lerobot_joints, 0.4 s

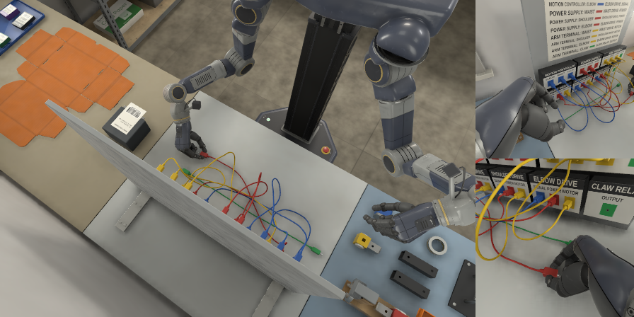R joints 79 12 -60 94 56 -78 -14, 445 -195 18, -10 59 -80, 99 16 -1, 3, tips 15 34 124, 16 59 126, 7 44 68, -10 40 60, -21 40 54. L joints 60 47 -10 89 80 -115 -6, 421 360 272, -3 -62 -79, -95 25 -17, 12, tips 15 -28 124, 15 -66 125, 6 -44 75, -10 -40 66, -21 -39 59. Torso joints 530. Base. Camera 738 182 1056, -31 -23 -92, -54 84 -3
{"right_j1.pos": 78.5, "right_j2.pos": 12.1, "right_j3.pos": -60.2, "right_j4.pos": 94.1, "right_j5.pos": 56.0, "right_j6.pos": -78.0, "right_j7.pos": -14.1, "right_grip.pos": 3, "right_thumb_x.pos": 15.3, "right_thumb_y.pos": 33.6, "right_thumb_z.pos": 124.0, "right_index_x.pos": 15.7, "right_index_y.pos": 59.0, "right_index_z.pos": 125.5, "right_middle_x.pos": 6.6, "right_middle_y.pos": 43.8, "right_middle_z.pos": 67.9, "right_ring_x.pos": -9.8, "right_ring_y.pos": 39.8, "right_ring_z.pos": 60.4, "right_little_x.pos": -20.9, "right_little_y.pos": 39.5, "right_little_z.pos": 54.3, "left_j1.pos": 59.7, "left_j2.pos": 46.9, "left_j3.pos": -9.8, "left_j4.pos": 89.4, "left_j5.pos": 79.8, "left_j6.pos": -115.3, "left_j7.pos": -6.3, "left_grip.pos": 12, "left_thumb_x.pos": 14.7, "left_thumb_y.pos": -27.9, "left_thumb_z.pos": 124.1, "left_index_x.pos": 14.9, "left_index_y.pos": -66.0, "left_index_z.pos": 125.3, "left_middle_x.pos": 6.4, "left_middle_y.pos": -43.7, "left_middle_z.pos": 74.5, "left_ring_x.pos": -9.6, "left_ring_y.pos": -39.9, "left_ring_z.pos": 66.0, "left_little_x.pos": -21.0, "left_little_y.pos": -39.4, "left_little_z.pos": 59.4, "t1.pos": 529.7, "forward.pos": 0.0, "left.pos": 0.0, "turn_left.pos": 0.0}

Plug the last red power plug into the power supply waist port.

{"right_j1.pos": 83.7, "right_j2.pos": -17.2, "right_j3.pos": -46.2, "right_j4.pos": 110.4, "right_j5.pos": 36.9, "right_j6.pos": -87.7, "right_j7.pos": -26.1, "right_grip.pos": 0, "right_thumb_x.pos": 17.1, "right_thumb_y.pos": 50.2, "right_thumb_z.pos": 118.3, "right_index_x.pos": 18.4, "right_index_y.pos": 41.9, "right_index_z.pos": 119.4, "right_middle_x.pos": 6.6, "right_middle_y.pos": 43.8, "right_middle_z.pos": 65.3, "right_ring_x.pos": -9.8, "right_ring_y.pos": 40.4, "right_ring_z.pos": 57.7, "right_little_x.pos": -20.9, "right_little_y.pos": 40.2, "right_little_z.pos": 52.6, "left_j1.pos": 59.7, "left_j2.pos": 46.9, "left_j3.pos": -9.8, "left_j4.pos": 89.4, "left_j5.pos": 79.7, "left_j6.pos": -115.2, "left_j7.pos": -6.3, "left_grip.pos": 12, "left_thumb_x.pos": 14.8, "left_thumb_y.pos": -28.0, "left_thumb_z.pos": 124.2, "left_index_x.pos": 15.1, "left_index_y.pos": -65.7, "left_index_z.pos": 125.3, "left_middle_x.pos": 6.3, "left_middle_y.pos": -43.9, "left_middle_z.pos": 74.6, "left_ring_x.pos": -9.7, "left_ring_y.pos": -39.8, "left_ring_z.pos": 66.1, "left_little_x.pos": -21.6, "left_little_y.pos": -39.3, "left_little_z.pos": 58.7, "t1.pos": 529.6, "forward.pos": 0.0, "left.pos": 0.0, "turn_left.pos": 0.0}
